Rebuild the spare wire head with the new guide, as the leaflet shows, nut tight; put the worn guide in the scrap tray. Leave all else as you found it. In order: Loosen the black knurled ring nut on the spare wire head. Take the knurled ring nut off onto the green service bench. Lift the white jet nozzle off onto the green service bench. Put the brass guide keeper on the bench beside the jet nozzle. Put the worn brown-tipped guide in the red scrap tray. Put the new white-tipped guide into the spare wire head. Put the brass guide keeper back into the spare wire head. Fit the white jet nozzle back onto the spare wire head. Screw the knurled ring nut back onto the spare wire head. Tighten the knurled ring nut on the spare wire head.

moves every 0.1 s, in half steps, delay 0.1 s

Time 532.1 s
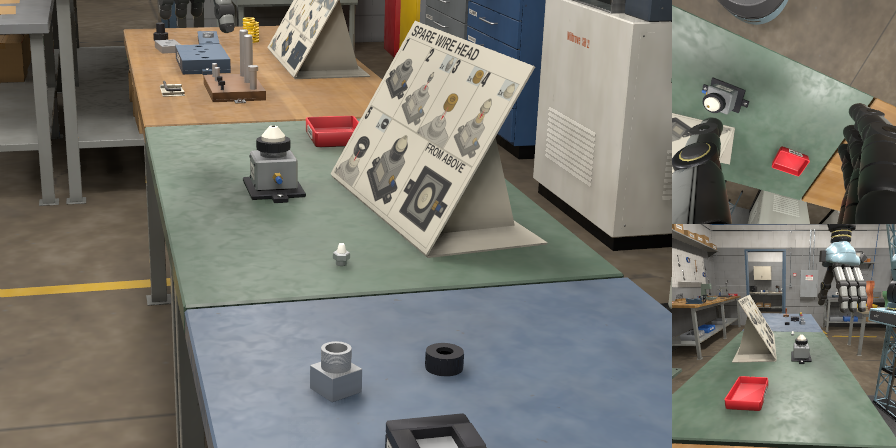C519 R444566739500600500448500585152t500408676i530590678m500590678r470590678e389452647

hold
R504500496500512500500t500503500i500497500m500497500r500497500
R508502490500532500500t500507500i500493500m500493500r500493500
R514504482500554500500t500510500i500490500m500490500r500490500
R521506476500576500500t500511500i500489500m500489500r500489500
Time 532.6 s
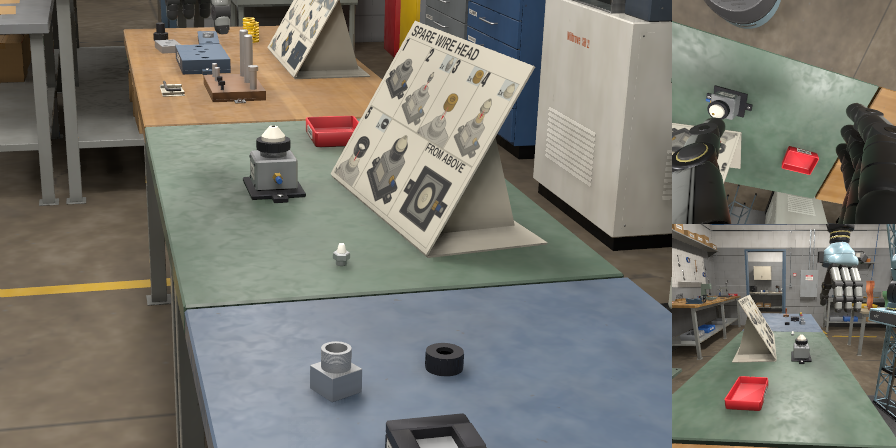C519 R445567737500600499469501595146t500414677i530583679m500583679r470583679e388452647

R528508472500590500500t500509499i500489499m500489499r500489499
R533512465500596500500t500508499i500489499m500489499r500489499
R534514461500596500500t500506500i500490500m500490500r500490500
R536516459500596500500t500506500i500490500m500490500r500490500
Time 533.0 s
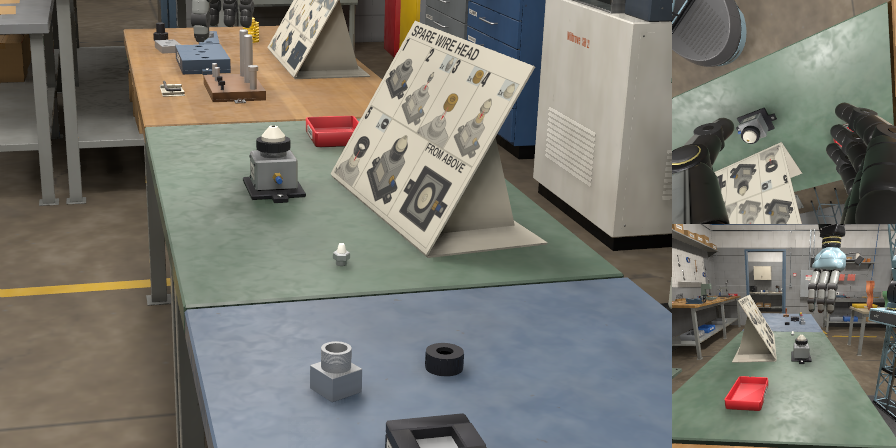C519 R452569729499600499539501592122t500424676i530570678m500570678r470570678e386452648

R539516459500596500500t500507500i500489500m500489500r500489500
R539520459500596500500t500508500i500488500m500488500r500488500
R536522459500596500500t500509499i500495500m500495500r500495500
R534524461499596499500t500509499i500495500m500495500r500495500
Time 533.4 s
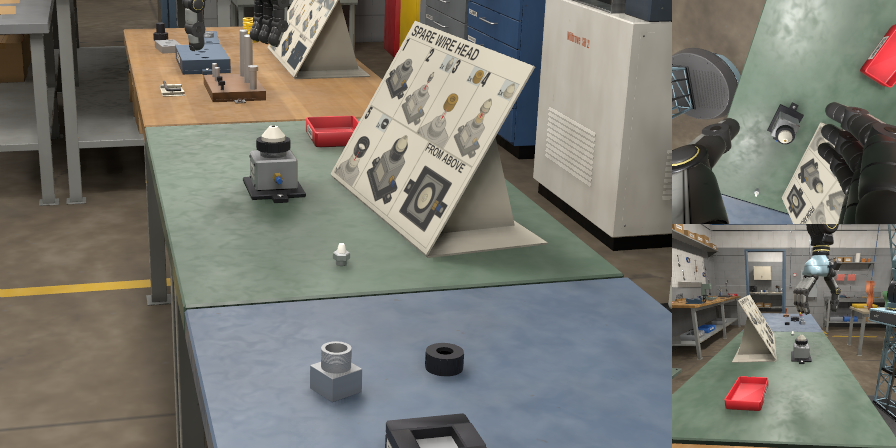C519 R461574719499600500595501532101t500433676i530558678m500558678r470558678e386452649

R534526463499596499500t500509500i500498500m500498500r500498500
R533528462500598500500t500501500i500497500m500497500r500497500
R531530463500598500500i500499500m500499500r500499500
R531534466499598499500t500501500e497514530
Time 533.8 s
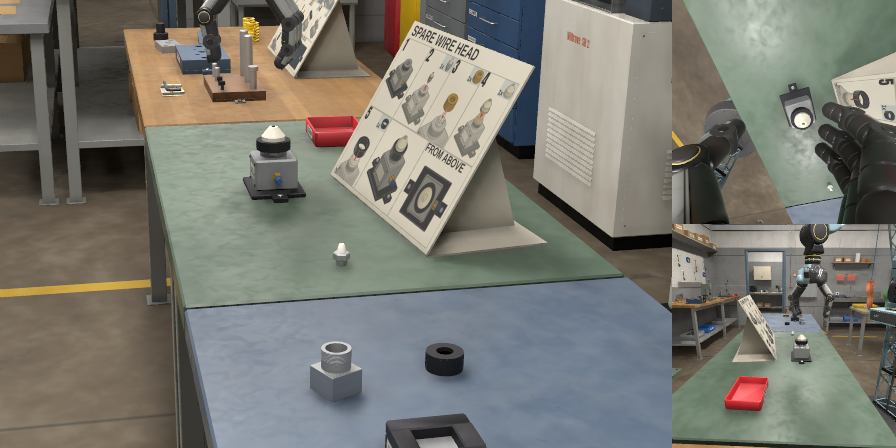C519 R468580712499600500595501468095t500437676i530555678m500555678r470555678e386454653

R530540467499600499500t500503500i500499500m500499500e497518535
R527546470499600499500t500515500i500493500m500493500r500493500
R525548471500600497500t500503500i500500501m500500501r500500501
R520548477500602497500t500502500i500501500m500501500r500501500
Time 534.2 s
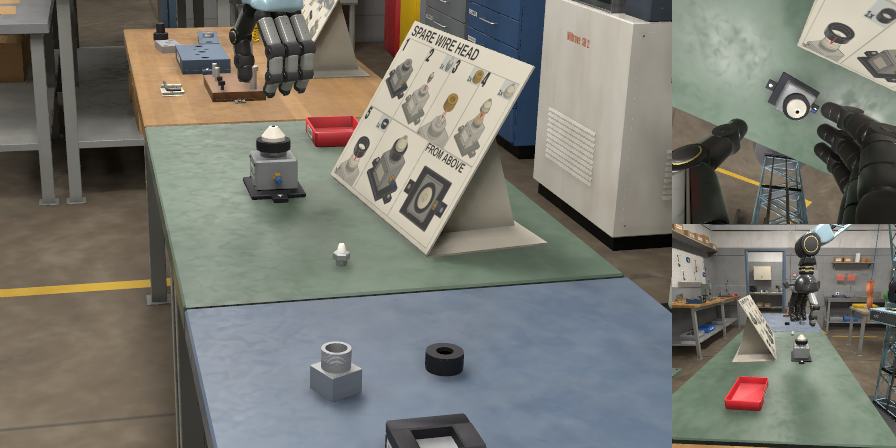C519 R474591705499600500536500407085t500444676i530553678m500553678r470553678e387459661

R515548484500602500500
R510544491500598500500
R508542490499596499500
R503534494499596499500
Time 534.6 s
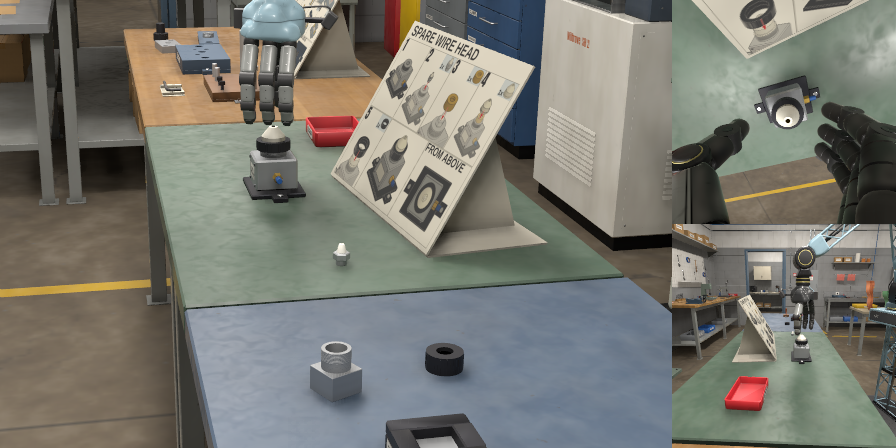C519 R476600703499600499470499404089t500443676i530555678m500555678r470555678e386465671

R501526499501596499500
R501518499501582499500
R499512499500560500500
R500506500500532500500
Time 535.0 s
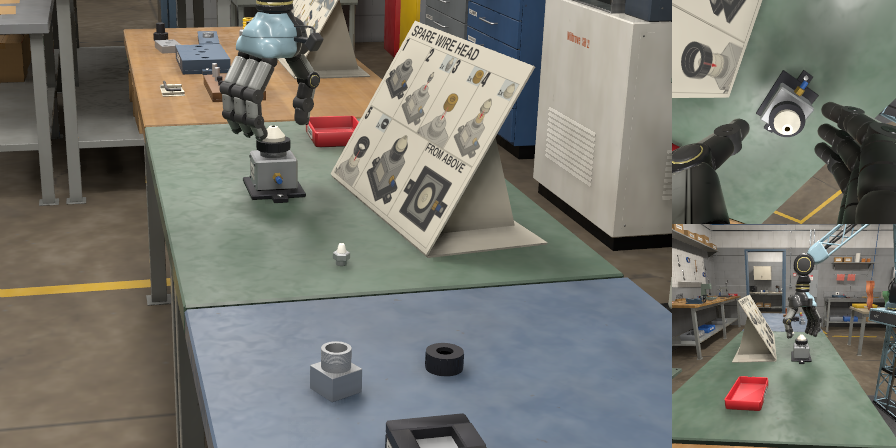C519 R476604702500600500421500439089t500443676i530555678m500555678r470556678e383470678

R501502499499510499500
R500500500
R499500501500500500500
hold
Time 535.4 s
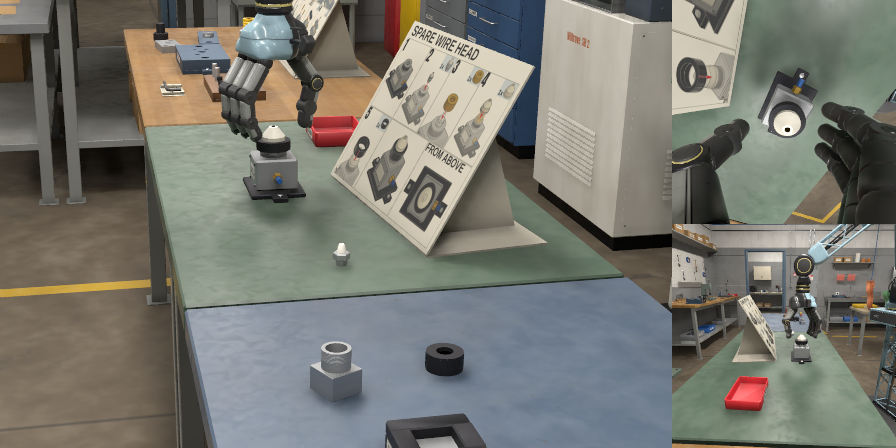C519 R476604702500600500418500443089t500443676i530555678m500555678r470556678e383471679

Ri500499500m500499500r500499500
R499508499t500504500i500496500m500496500r500496500
R497522500t500507500i500492500m500492500r500492500
R496528498t500511500i500490500m500490500r500490500
